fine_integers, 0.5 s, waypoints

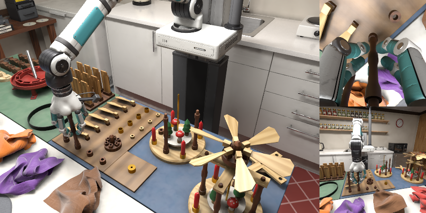R 759 -44 937, 0 0 -100, 98 -21 0, 28, tips 0 -22 147, 21 -7 147, 13 18 146, -13 18 146, -21 -7 146. Base. Camera 1142 616 1509, -66 -49 -57, -58 81 -2
75893,-4421,93657,-24402,-19757,-11,2764,0,-2157,14678,2106,-671,14673,1310,1755,14631,-1277,1791,14644,-2073,-652,14641,0,0,0

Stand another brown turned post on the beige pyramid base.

75923,-4419,93681,-24400,-19757,-14,0,0,-1098,14687,1110,-337,14698,755,1088,14649,-729,1050,14661,-1185,-358,14663,-8,34,-1
